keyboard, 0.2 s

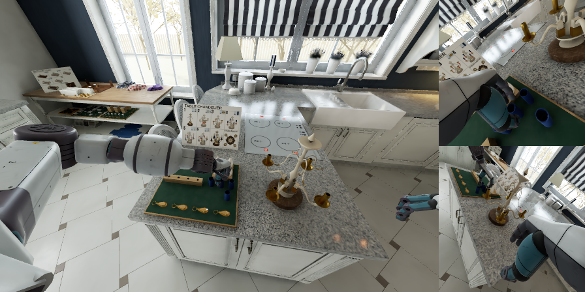R 593 453 173, 0 100 0, -46 0 89, 69, tips 22 13 154, 30 103 155, 6 102 155. L 14 620 477, 0 100 -1, -51 -1 -86, 40, tips 21 -28 153, 30 -88 155, 6 -88 155. Base. Head 13 40. Camera 697, 0 64 77, 100 0 0

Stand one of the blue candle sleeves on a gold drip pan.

L> f9
